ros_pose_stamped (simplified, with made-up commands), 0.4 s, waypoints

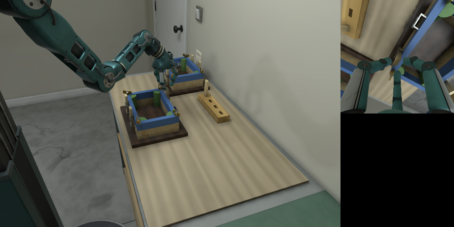R 512 293 166, 10 3 -99, -99 2 -10, 32, tips 0 -24 153, 21 12 153, -21 12 153. Base. Camera 202 -697 709, 26 79 -56, 95 -32 -2
pose: {position: {x: 0.5121, y: 0.2931, z: 0.1663}, orientation: {x: -0.701, y: 0.711, z: -0.026, w: 0.048}}
gripper: {position: 0.0320}
thumb: {thumb_x: 0.0000, thumb_y: -0.0243, thumb_z: 0.1527}
index: {index_x: 0.0211, index_y: 0.0122, index_z: 0.1528}
middle: {middle_x: -0.0209, middle_y: 0.0121, middle_z: 0.1526}
base: {forward: 0.0000, left: 0.0000, turn_left: 0.000}

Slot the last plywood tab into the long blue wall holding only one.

pose: {position: {x: 0.6359, y: 0.3080, z: 0.2605}, orientation: {x: -0.698, y: 0.705, z: -0.039, w: 0.123}}
gripper: {position: 0.0327}
thumb: {thumb_x: 0.0000, thumb_y: -0.0247, thumb_z: 0.1527}
index: {index_x: 0.0217, index_y: 0.0124, index_z: 0.1527}
middle: {middle_x: -0.0215, middle_y: 0.0123, middle_z: 0.1526}
base: {forward: 0.0001, left: 0.0000, turn_left: 0.000}
